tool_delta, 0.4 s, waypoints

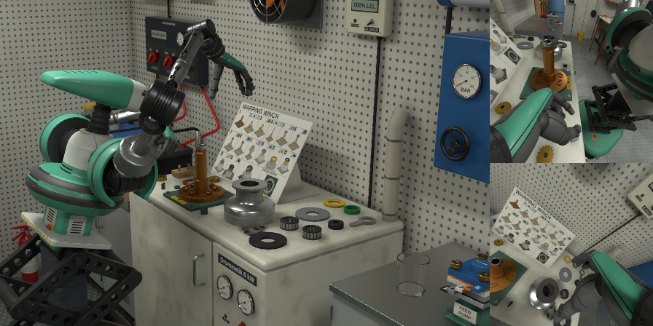R -47 385 2012, 0 100 0, 82 0 58, 96, tips 15 -12 123, 21 106 124, 4 106 125, -13 107 122, -28 104 102. L -325 668 2308, -53 73 -42, -73 -15 67, 12, tips 15 -27 124, 15 -66 125, 6 -44 74, -10 -40 66, -21 -39 60. Base. Camera 1595, 0 29 96, 100 0 0

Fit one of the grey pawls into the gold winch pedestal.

R500499501 L461511568477512520500t500500500i500500500m500500500r500500501l500500500 B500500500
